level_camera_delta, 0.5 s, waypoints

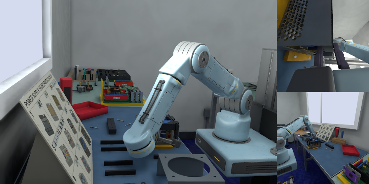R 93 349 954, 38 14 92, -2 -99 16, 25. Base. Camera 411, 1 21 98, 100 -6 0

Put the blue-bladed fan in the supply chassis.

R500502500500500500511 B500500500
